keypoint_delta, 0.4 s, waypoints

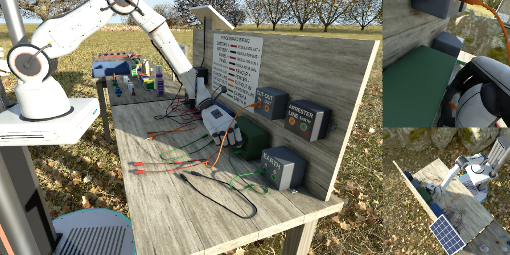R 178 466 825, 35 94 3, 37 -11 -92, 0, tips 23 55 154, 26 80 156, 9 64 89, -14 61 79, -31 60 72. Base. Camera 495, 0 42 91, 100 0 0

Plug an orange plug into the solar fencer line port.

R498501500499500500499500500t504521488i504479487m500500500r500500500l500500499
